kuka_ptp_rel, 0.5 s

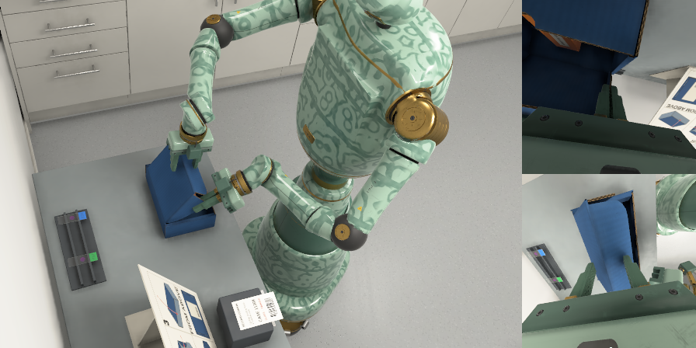R joints 75 12 -83 77 99 -104 12, 507 -35 175, 12 0 -99, -99 8 -12, 50. L joints 41 24 -81 100 4 -83 111, 505 66 111, 89 -5 -46, 5 100 -1, 2. Torso joints 483. Base. Camera 886 837 1435, -36 -49 -80, -90 42 15

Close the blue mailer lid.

R: PTP_REL {A1 -0.96, A2 -1.47, A3 0.58, A4 -4.97, A5 0.53, A6 0.70, A7 -4.22}
R: GRIP(32.0)
L: PTP_REL {A1 0.03, A2 -0.03, A3 0.00, A4 -0.07, A5 0.02, A6 0.04, A7 -0.02}
L: GRIP(0.0)
